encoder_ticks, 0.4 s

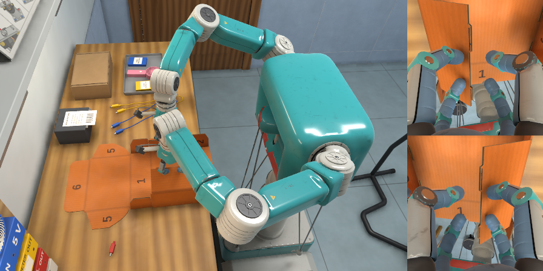R joints 116 30 -94 78 -58 72 20, 477 15 140, 1 16 -99, -69 -71 -12, 39, tips 0 -26 123, 27 0 123, 0 27 123, -26 0 123. L joints 96 51 -71 96 -74 87 23, 470 120 139, 0 -16 -99, 72 -68 11, 38, tips 0 26 123, 26 0 123, 0 -26 123, -26 0 123. Torso joints 375. Base. Camera 474 725 958, -11 -65 -75, -99 12 3
3373,2388,980,2940,1390,2862,2273,39,0,-26,123,27,0,123,0,27,123,-26,0,123,3143,2623,1244,3141,1207,3033,2309,38,0,26,123,26,0,123,0,-26,123,-26,0,123,375,0,0,2048

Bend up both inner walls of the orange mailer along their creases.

3456,2508,958,3146,1323,2832,2383,24,0,-16,121,16,0,120,0,17,120,-14,0,120,3171,2624,1242,3009,1237,3134,2193,24,0,18,121,21,0,121,0,-18,121,-18,0,121,375,0,0,2048
